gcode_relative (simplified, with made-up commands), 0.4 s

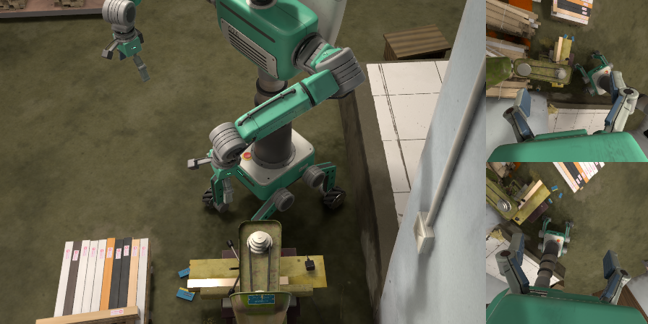R 507 -68 1137, 0 0 -100, 0 -100 0, 116. L 542 394 1050, 4 -27 -96, -25 -94 25, 116. Base. Camera 1058 1236 2330, -37 -51 -77, -77 63 -5

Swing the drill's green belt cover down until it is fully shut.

T2 G91 G1 X50.8 Y98.2 Z-34.7 A2.8 B-13.5 C-7.2 S116.0
